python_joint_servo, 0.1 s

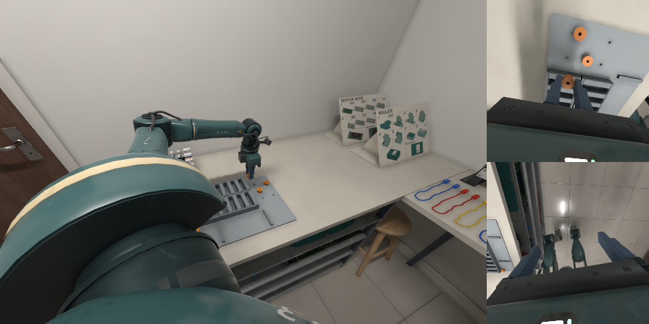R joints 114 37 -90 107 -68 98 -108, 398 -124 313, 0 0 -100, 0 -100 0, 110. L joints 71 80 -81 92 -94 80 -5, 416 485 87, 0 0 -100, -30 -95 0, 23. Torso joints 394. Base. Head 54 36. Camera 81 71 538, 48 65 -59, 81 -59 0
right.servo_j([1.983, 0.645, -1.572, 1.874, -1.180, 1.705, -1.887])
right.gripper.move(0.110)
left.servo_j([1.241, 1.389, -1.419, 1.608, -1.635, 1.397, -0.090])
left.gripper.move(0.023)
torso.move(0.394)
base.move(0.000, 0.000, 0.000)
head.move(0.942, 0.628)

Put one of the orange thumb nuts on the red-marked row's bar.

left.servo_j([1.286, 1.494, -1.365, 1.684, -1.602, 1.492, 0.103])
left.gripper.move(0.000)
head.move(0.939, 0.628)
